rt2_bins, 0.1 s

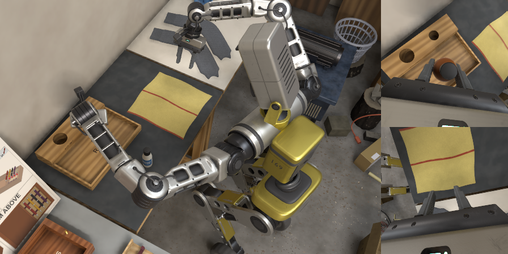R 460 -1 951, -7 28 -96, 95 30 1, 45. L 467 436 957, 39 -29 -87, -59 -81 0, 47. Base. Camera -266 809 2052, 37 -45 -82, -71 -70 6

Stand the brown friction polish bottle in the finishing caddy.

0 128 128 128 128 128 128 150 141 142 127 127 127 140 168 128 128 128
